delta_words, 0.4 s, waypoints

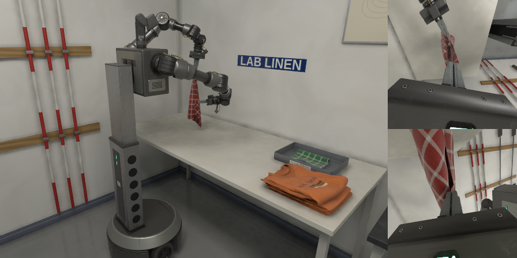R 49 472 2042, -92 17 35, -36 0 -93, 2. L 15 214 2063, -12 99 1, -87 -10 -48, 1. Base. Camera 736, 0 32 95, 100 -1 0

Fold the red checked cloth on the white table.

R right 12 up 2 near 10 tipnear 1 tipright 3 close 2 L left 3 down 2 near 4 tipnear 1 ccw 2 tipright 1 close 1 B500500500
